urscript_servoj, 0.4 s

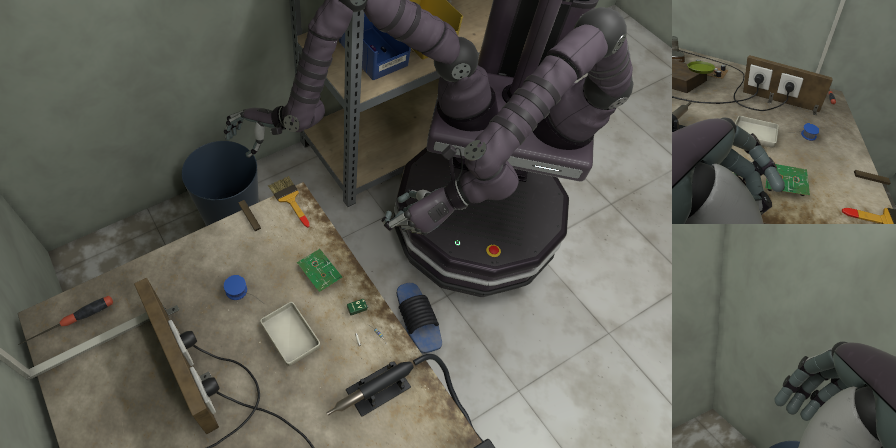R joints 66 27 11 114 39 -53 3, 293 -755 640, 35 -46 -81, -37 -87 33, 62, tips 15 3 140, 21 80 141, 4 81 141, -12 81 136, -27 83 121. L joints -53 45 -26 84 67 34 -20, 546 -265 857, -32 -67 -67, -92 38 6, 17, tips 15 -18 122, 15 -66 123, 7 -35 80, -9 -32 70, -22 -32 63. Torso joints 314. Camera 1314 -188 1965, -52 -14 -84, -26 97 0
servoj([1.1600, 0.4631, 0.1863, 1.9920, 0.6830, -0.9193, 0.0559]) # right
rq_move(116) # right
set_thumb([0.015, 0.003, 0.140]) # right
set_index([0.021, 0.080, 0.141]) # right
set_middle([0.004, 0.081, 0.141]) # right
set_ring([-0.012, 0.081, 0.136]) # right
set_little([-0.027, 0.083, 0.121]) # right
servoj([-0.9255, 0.7872, -0.4597, 1.4684, 1.1619, 0.5850, -0.3461]) # left
rq_move(217) # left
set_thumb([0.015, -0.018, 0.122]) # left
set_index([0.015, -0.066, 0.123]) # left
set_middle([0.007, -0.035, 0.080]) # left
set_ring([-0.009, -0.032, 0.070]) # left
set_little([-0.022, -0.032, 0.063]) # left
set_torso([0.314])

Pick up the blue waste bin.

servoj([1.1324, 0.8322, 0.0735, 1.8925, 0.4951, -1.3604, 0.0942]) # right
rq_move(115) # right
set_index([0.021, 0.080, 0.140]) # right
servoj([-1.0013, 1.0521, -0.4439, 1.1630, 1.0071, 0.6520, -0.1880]) # left
rq_move(216) # left
set_thumb([0.015, -0.017, 0.122]) # left
